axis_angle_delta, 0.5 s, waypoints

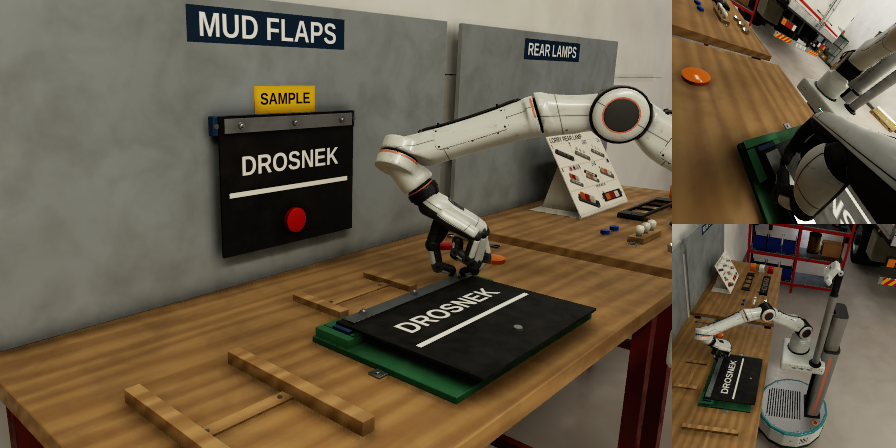R 591 235 44, 2 -1 -100, -82 -58 -1, 0, tips 25 52 155, 26 80 158, 9 64 90, -14 60 81, -31 59 73. Base. Camera -100 1319 460, 68 -70 -23, -71 -70 1

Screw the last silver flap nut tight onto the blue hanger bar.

position: 0.1 0.2 -0.3; rotation: 0.02 0.00 -1.00 47.7; thumb: 0.1 1.1 -0.5; index: 0.2 -1.1 -0.6; middle: 0.0 0.0 0.0; ring: 0.0 0.1 -0.1; little: 0.0 0.0 0.0
base: 0.0 0.0 0.0
